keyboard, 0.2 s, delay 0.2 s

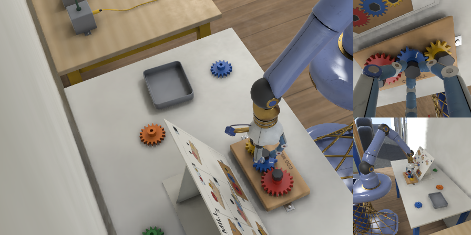R 98 1231 843, -1 100 0, 47 0 88, 22, tips 0 -18 145, 15 12 145, -18 8 145. Base. Camera 1300, -9 78 62, 99 11 0

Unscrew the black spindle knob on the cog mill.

> q2 x14 index -1 0 -1 middle -1 0 1
